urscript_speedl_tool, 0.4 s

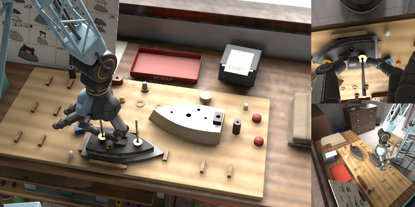R -168 1024 902, -3 100 2, -92 -4 38, 16, tips 0 -22 160, 30 127 154, 0 18 161, -30 126 155. Base. Camera 1088, -1 71 71, 100 2 0

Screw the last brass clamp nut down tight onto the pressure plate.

speedl(in_tool([0.006, -0.002, 0.005, -0.01, 0.09, -2.17]), a=5)
rq_move(224)
set_thumb([0.000, -0.001, 0.002])
set_index([0.000, 0.000, 0.000])
set_middle([0.000, 0.000, 0.000])
set_ring([0.000, 0.000, 0.000])
set_base([0.000, 0.000, 0.000])
